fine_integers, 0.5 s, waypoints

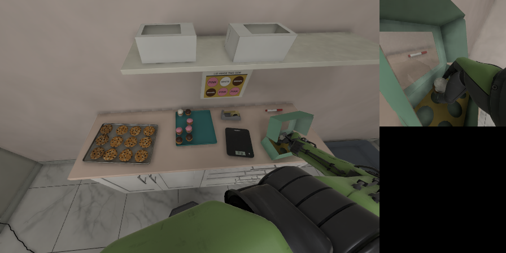R 306 -718 75, 42 -8 -90, 15 -98 15, 23, tips 14 20 124, 16 72 125, 6 44 71, -10 40 63. Base. Camera 119 -26 765, 56 -20 -80, -34 -94 0
30619,-71762,7536,29422,2754,6356,2340,1410,1958,12420,1570,7243,12541,629,4353,7071,-1023,4049,6256,0,0,0

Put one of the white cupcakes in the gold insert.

30839,-71858,4127,29477,485,7389,1964,1504,2255,12416,1592,7004,12513,625,4356,7096,-1025,4047,6304,0,0,5
